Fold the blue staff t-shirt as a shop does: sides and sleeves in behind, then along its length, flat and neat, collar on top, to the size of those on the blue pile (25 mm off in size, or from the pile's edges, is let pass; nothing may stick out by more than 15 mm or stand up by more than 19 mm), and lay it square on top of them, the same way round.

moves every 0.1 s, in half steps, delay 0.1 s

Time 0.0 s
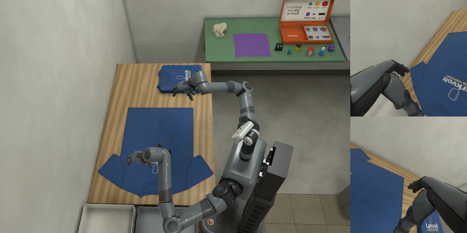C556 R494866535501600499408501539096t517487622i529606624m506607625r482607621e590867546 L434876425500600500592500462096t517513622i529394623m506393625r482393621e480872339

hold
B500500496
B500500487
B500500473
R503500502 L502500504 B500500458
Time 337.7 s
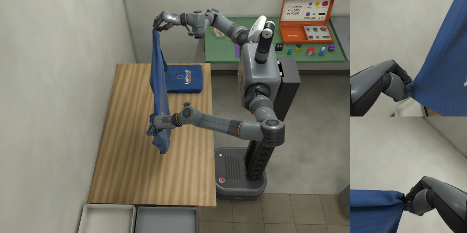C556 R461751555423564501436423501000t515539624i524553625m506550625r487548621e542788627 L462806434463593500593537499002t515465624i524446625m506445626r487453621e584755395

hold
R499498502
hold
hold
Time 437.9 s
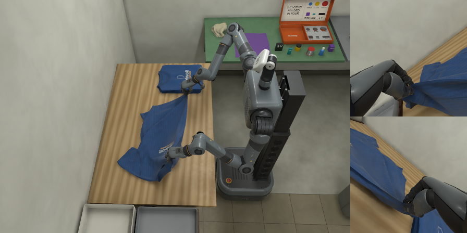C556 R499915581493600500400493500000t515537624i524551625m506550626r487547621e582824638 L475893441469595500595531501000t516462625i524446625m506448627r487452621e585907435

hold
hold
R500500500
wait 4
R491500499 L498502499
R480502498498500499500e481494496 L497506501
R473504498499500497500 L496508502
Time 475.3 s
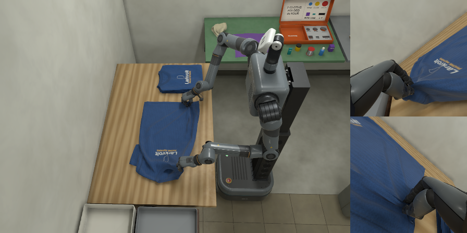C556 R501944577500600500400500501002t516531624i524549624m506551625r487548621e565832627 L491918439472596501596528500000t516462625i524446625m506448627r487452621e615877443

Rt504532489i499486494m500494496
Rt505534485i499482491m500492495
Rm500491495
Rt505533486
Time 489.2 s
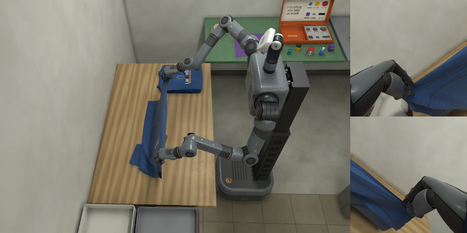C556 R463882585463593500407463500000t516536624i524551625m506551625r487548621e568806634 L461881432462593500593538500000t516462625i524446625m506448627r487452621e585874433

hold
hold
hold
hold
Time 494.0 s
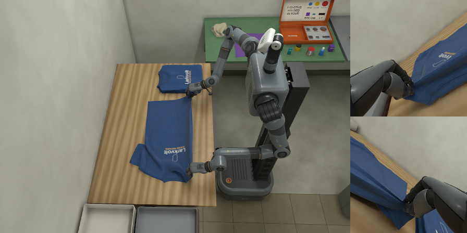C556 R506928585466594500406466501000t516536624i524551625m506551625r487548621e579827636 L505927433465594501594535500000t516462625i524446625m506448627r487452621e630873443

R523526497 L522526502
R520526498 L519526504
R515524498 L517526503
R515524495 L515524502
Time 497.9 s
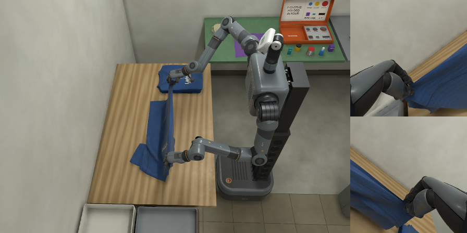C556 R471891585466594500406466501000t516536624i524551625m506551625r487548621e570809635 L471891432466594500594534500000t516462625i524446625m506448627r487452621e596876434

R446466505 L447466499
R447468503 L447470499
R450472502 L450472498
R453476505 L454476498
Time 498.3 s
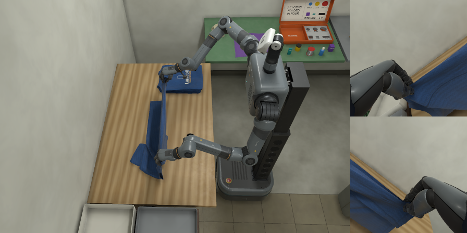C556 R460883585466594500406466501000t516536624i524551625m506551625r487548621e565807633 L459883432466594500594534500000t516462625i524446625m506448627r487452621e583873432

R456480504 L457478498
R461482502e474490485 L459482499
R466486503 L466486498
R480492502 L480492498
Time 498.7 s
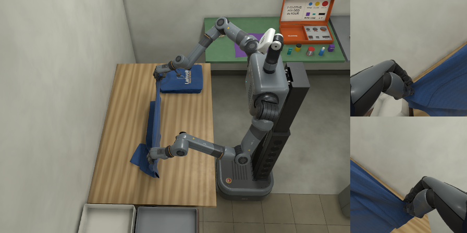C556 R450879586466594500406466501000t516536624i524551625m506551625r487548621e560806630 L449878432466594500594534500000t516462625i524446625m506448627r487452621e573869432

R493498503
hold
R502500504
hold
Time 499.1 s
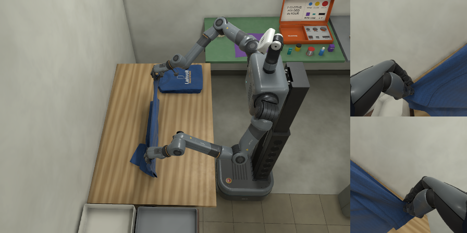C556 R447877586466594500406466501000t516536624i524551625m506551625r487548621e558805629 L447877432466594500594534500000t516462625i524446625m506448627r487452621e570868432

hold
hold
hold
hold
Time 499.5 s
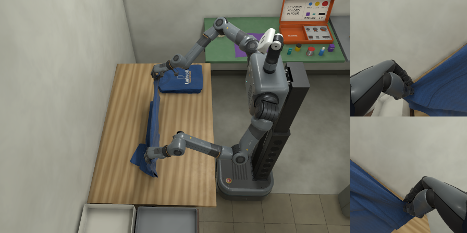C556 R447877585465594500406465501000t516536624i524551625m506551625r487548621e558805629 L447877432466594500594534500000t516462625i524446625m506448627r487452621e570868432

hold
hold
hold
hold
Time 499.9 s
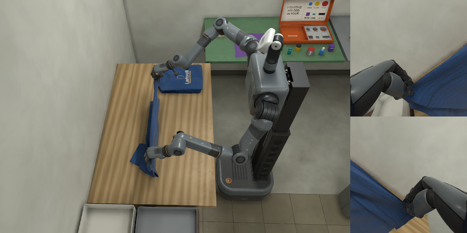C556 R447877585465594500406465501000t516536624i524551625m506551625r487548621e558805629 L447877432466594500594534500000t516462625i524446625m506448627r487452621e570868432

hold
hold
hold
hold
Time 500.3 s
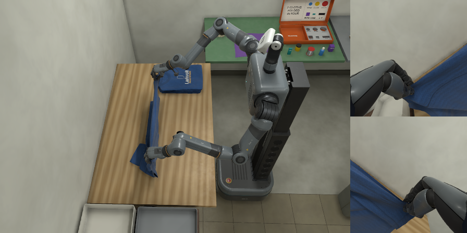C556 R447877585465594500406465501000t516536624i524551625m506551625r487548621e558805629 L447877432466594500594534500000t516462625i524446625m506448627r487452621e570868432

hold
hold
hold
hold
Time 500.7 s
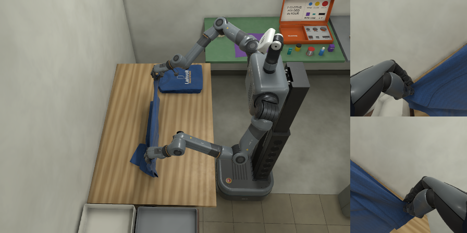C556 R447877585465594500406465501000t516536624i524551625m506551625r487548621e558805629 L447877432466594500594534500000t516462625i524446625m506448627r487452621e570868432

hold
hold
hold
hold
R510510503 L507510500
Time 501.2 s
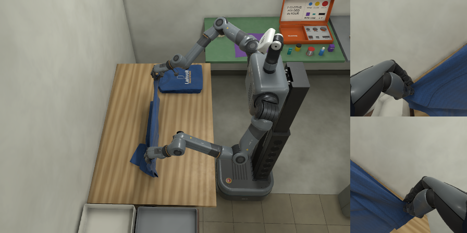C556 R447877585465594500406465501000t516536624i524551625m506551625r487548621e558805629 L447877432466594500594534500000t516462625i524446625m506448627r487452621e570868432

R517516503 L516516500
R520520505 L522522499
R521522503 L524524498
R524526503501500498500 L524526498
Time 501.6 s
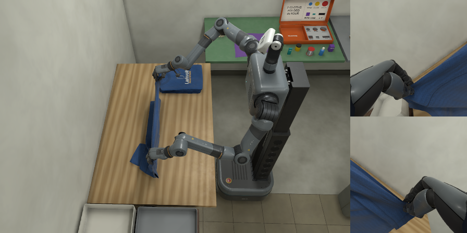C556 R450881586465594500406465501000t516536624i524551625m506551625r487548621e559807629 L450880432465594500594535500000t516462625i524446625m506448627r487452621e573870432

R527526502 L524528498
R528528503 L527528498
R528530503 L531530500
R530530504 L533532499
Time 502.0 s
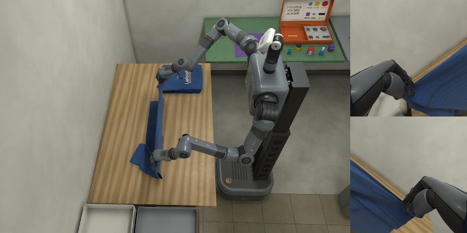C556 R456886585466594500406466500000t516536624i524551625m506551625r487548621e562809631 L455885432466594500594534500000t516462625i524446625m506448627r487452621e579872433

R533532503 L533534499
R533534503 L532536498
R534536502 L533536499e537512513
R534536502 L535536500
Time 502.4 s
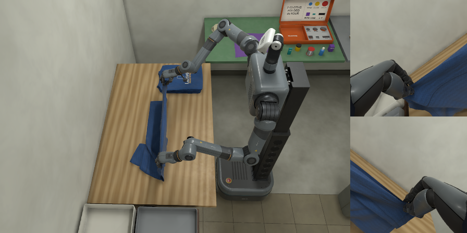C556 R462892586466594500406466500000t516536624i524551625m506551625r487548621e565812633 L462892432465594500594535500000t516462625i524446625m506448627r487452621e587874433

R536536503e511512504 L536538498
R537538504e510510503 L538538499
R538538502e516518505 L538538499
R538540502e516520505 L538540499
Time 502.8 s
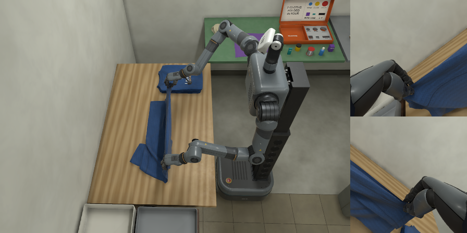C556 R470900586466594500406466500000t516536624i524551625m506551625r487548621e568815634 L469899432465594500594535500000t516462625i524446625m506448627r487452621e595876436

R538540502e512518503 L539540498
R538540502 L539542498
R539540500 L538542499
R539542500 L539542500
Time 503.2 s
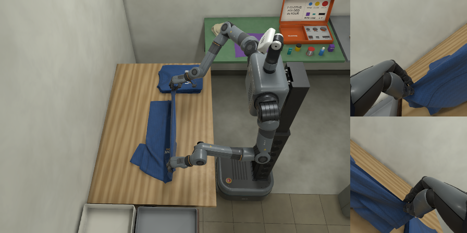C556 R477908586466594500406466500000t516536624i524551625m506551625r487548621e571819635 L477908432466594500594534500000t516462625i524446625m506448627r487452621e603877437

R538542502 L540540499
R538540502 L539540498
R538540502 L539540498
R537540501 L538542499
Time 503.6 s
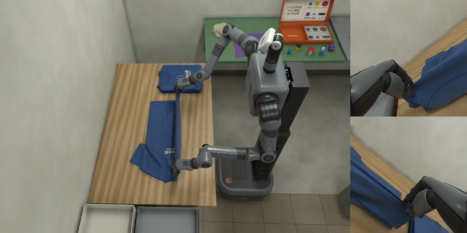C556 R485916585466594500406466500000t516536624i524551625m506551625r487548621e574823635 L485915432466594500594534500000t516462625i524446625m506448627r487452621e611877439

R537538501e508518498 L538542499
R538538499e505514499 L538538499
R538538499 L537538501
R537538501 L537538501
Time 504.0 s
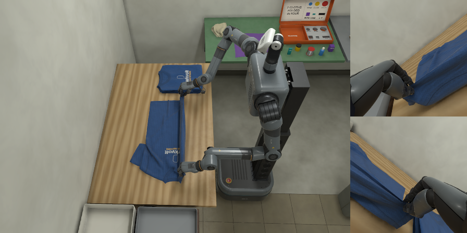C556 R493924585466594500406466500000t516536624i524551625m506551625r487548621e576827635 L493923432466594500594534500000t516462625i524446625m506448627r487452621e618876441

R535536500 L537536501
R533534499 L535534500
R533534499 L532534501
R533530499 L532532501
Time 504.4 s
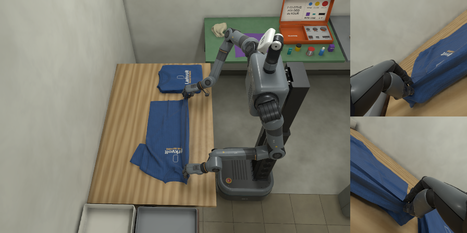C556 R500931585466594500406466500000t516536624i524551625m506551625r487548621e578831634 L500931432466594500594534500000t516462625i524446625m506448627r487452621e624875443

R532526498 L533528503
R530522497 L530524504
R528520496e502508497 L529520501
R528518496 L529516501
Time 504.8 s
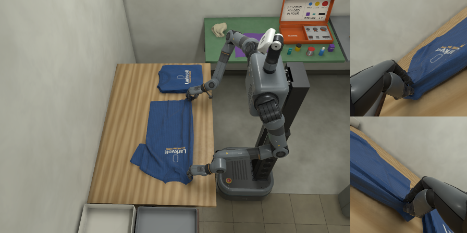C556 R507937584466594500406466500000t516536624i524551625m506551625r487548621e580834634 L506936433466594500594534500000t516462625i524446625m506448627r487452621e628874444

R525514497 L528514503
R525512497 L524512503
R523508497 L521510503
R515504498 L512506503
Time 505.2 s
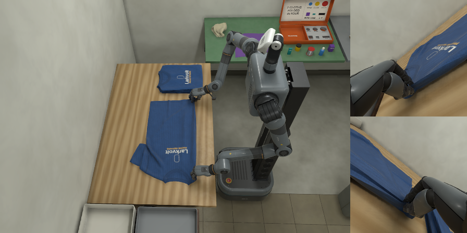C556 R512939584466594500406466500000t516536624i524551625m506551625r487548621e582835633 L512939434466594500594534500000t516462625i524446625m506448627r487452621e632872445

L504502500
hold
hold
hold
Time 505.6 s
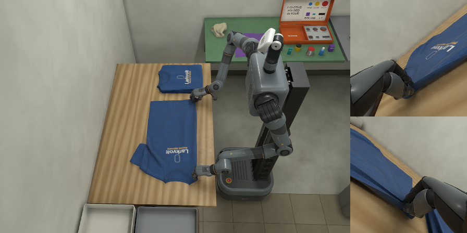C556 R514940583466594500406466500000t516536624i524551625m506551625r487548621e582836634 L513940434466594500594534500000t516462625i524446625m506448627r487452621e634872446

R500500500
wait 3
R504498500t504528488i499483492m500493496r500501500 L504498500t504470487i499516493m500511494r500499500
R509494501t502510496i500500499m500507500r499514502 L509494501t502487494i500502498m500497498r499493500
Rt501483501i502525503m500526501r497533502 Lt501514499i502483500m500479500r498475502
R504498500t501471500i503530500m500529500r497533500 L503498499t501522500i503472501m500477499r497468500
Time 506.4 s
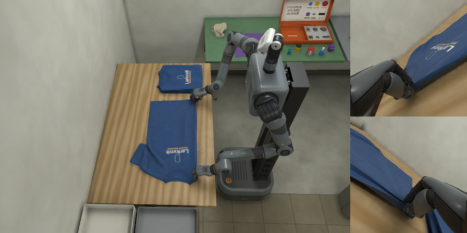C556 R514939583466594500406466500000t516536624i524552625m506553625r487551622e583835634 L514939434466594500594534500000t516462624i524446625m506446627r487451621e634872446

Rt501468500i503531499m500523500 Lt500530500i502476499m500480498
R500498500t500482499i502516497m500514499r499508498 L503498499t500518500i501486499m500488498r499488498
R508486502r500505499 L509488496501500498500i500496499m500493499
R515474506499502497500t500499500 L514474492500500496500t500501500i500499500
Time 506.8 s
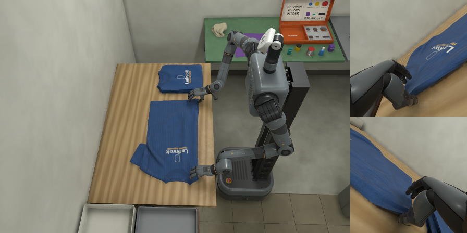C556 R515939583466594500406466500059t517508624i527584625m506583625r484583622e583835634 L514939434466594500594534500049t517486624i527420625m506422625r484420621e635871446

R515462506500502496500i500501500 L514464492500500496500m500499500
R510456503500500493500 L510458492500500493500
R502452501501498491500e502452515 L502452492501500491500
R495448501501500491500e499450513 L496448495501500491500
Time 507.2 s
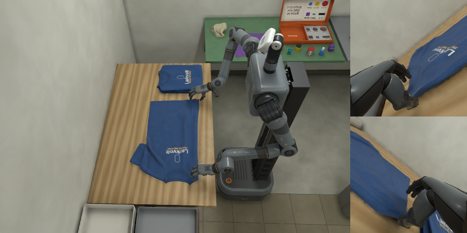C556 R518932585469595500405469501063t517507624i527586624m506586625r484586621e585828637 L517932432469595500595531500052t517488624i527419625m506419624r484419621e638869443

R489446503499500490500 L490448497499500490500
R487448502500500488500 L488448497499500490500
R482450499501500491500 L482450499501500491500
R478454498501500491500 L479454499501500491500
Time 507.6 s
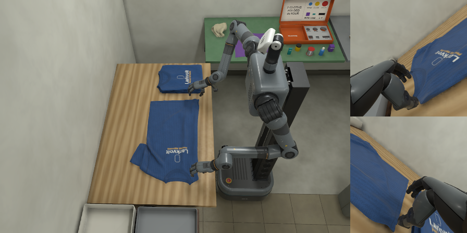C556 R516920585477597500403477501063t517507624i527586625m506586625r484586621e586818640 L516920431476597500597524500052t517488624i527419625m506419624r484419621e638868439

R475460499500500493500 L477460500501500491500
R477468500499500495500 L478468501500500493500
R487482499 L485482502
hold
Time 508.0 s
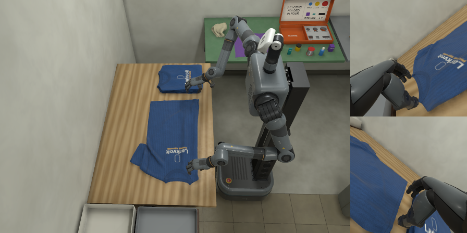C556 R511912585482598500402482501063t517507624i527586625m506586625r484586621e585812640 L511912431482598500598518500052t517488624i527419625m506419624r484419621e632869434

L502498501
hold
R498498499 L498500499
R487492499501500498500 L486494501
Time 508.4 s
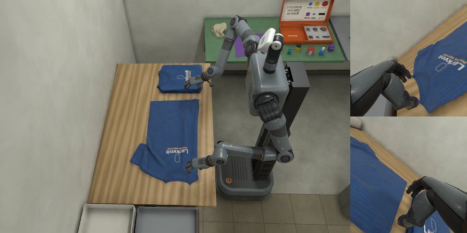C556 R511911585483598500402483501063t517507624i527586625m506586625r484586621e585811640 L511911432482598500598518500052t517488624i527419625m506419624r484419621e631870434

R472484497500500496500 L473484502499500497500
R464478495500500496500 L463476503499500495500
R456474495500500496500 L456472504501500494500
R452470495501500494500 L453470505501500494500
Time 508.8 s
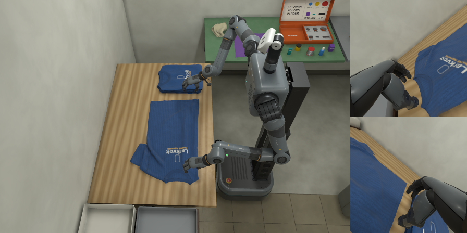C556 R506908584485599500401485501063t517507624i527586625m506586625r484586621e583810640 L506908432484599500599516500052t517488624i527419625m506419624r484419621e625871432

R448468494500500493500e466482491 L450468505500500493500
R446466493500500493500 L446466505500500493500
R443464494501500494500 L443464506500500493500
R443464494500500493500 L443464506500500493500
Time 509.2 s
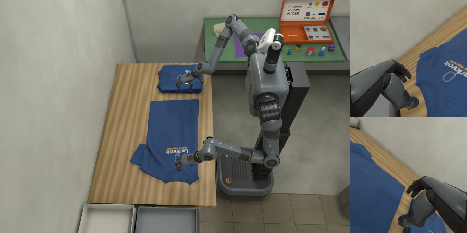C556 R495901583490599500401490501063t517507624i527586625m506586625r484586621e577807638 L495901433489599500599511500052t517488624i527419625m506419624r484419621e611873428

R443464494500500493500 L442464507499502495500
R446464493501500494500 L445464507499502495500
R448466494501500494500 L449466504501500494500
R452468495500500493500 L451468503501500494500
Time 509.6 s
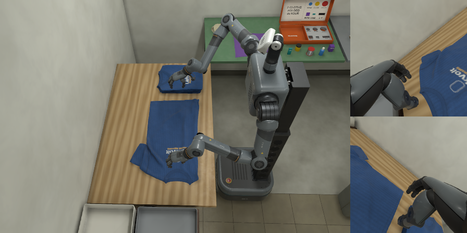C556 R482893582495600500400495501063t517507624i527586625m506586625r484586621e570804635 L482893434495600500600505500052t517488624i527419625m506419624r484419621e594872426

R456472495 L456470504500500496500
R463476496500500496500 L463474503499500497500
R470480496 L470480503499500497500
R482488499e486486492 L483488501
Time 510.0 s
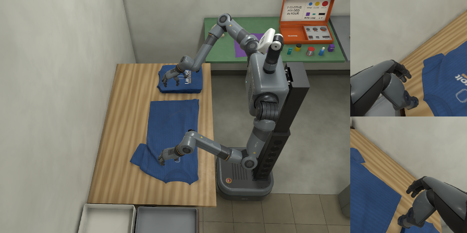C556 R473888580500600500400500501063t517507624i527586625m506586625r484586621e563802632 L473887435499600500600501500052t517488624i527419625m506419624r484419621e581869425

R496496500500500500500e495490497
Re500500500
R503500499
hold
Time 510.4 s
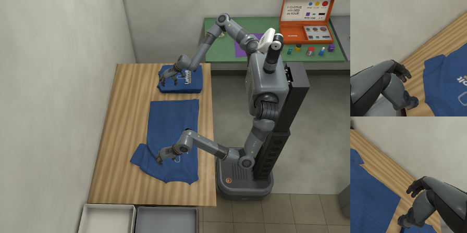C556 R470886580500600500400500501063t517507624i527586625m506586625r484586621e561801631 L470886435499600500600501500052t517488624i527419625m506419624r484419621e578868425

hold
R500510500e500508500 L499510502e499512506
R500526500e500526500 L500526500e497528505
R500540500e498540499 L500542500e498540503
